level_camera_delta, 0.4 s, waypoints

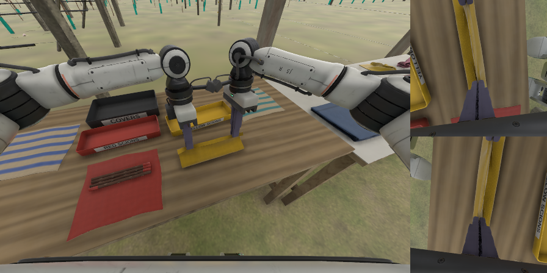R 111 377 349, 5 99 -15, -33 16 93, 2. L -55 376 292, 6 99 -14, 33 -15 -93, 2. Base. Head 0 49. Camera 467, 0 75 66, 100 0 0

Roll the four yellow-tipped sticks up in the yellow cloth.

R491517525494500498503 L490517526494500498498 B500500500 E500500
